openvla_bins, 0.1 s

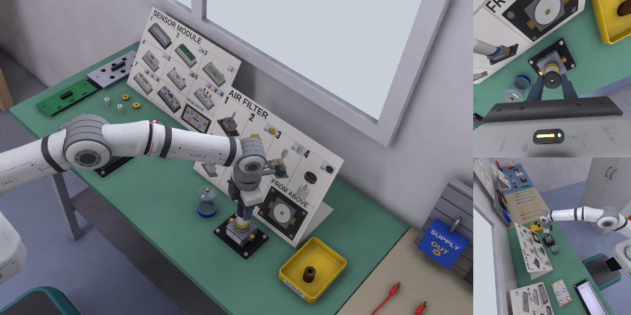R 20 142 1395, -6 66 75, 36 71 -60, 35. Camera 1266, 5 -66 -75

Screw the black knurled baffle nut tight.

128 128 128 128 128 128 116
